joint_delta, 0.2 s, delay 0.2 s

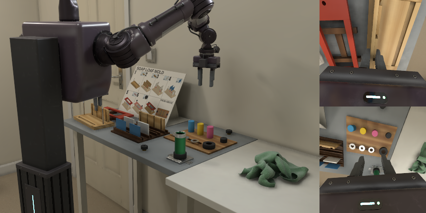R joints 133 39 -141 86 -72 33 128, 542 -318 271, 0 0 -100, 0 -100 0, 43. L joints 100 45 -125 82 -63 10 17, 533 318 70, -1 1 -100, -94 35 1, 12. Torso joints 815. Base. Camera -869 -960 570, 82 51 -25, 53 -85 0

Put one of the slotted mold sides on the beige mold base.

L500499500499499501500515 B500500500
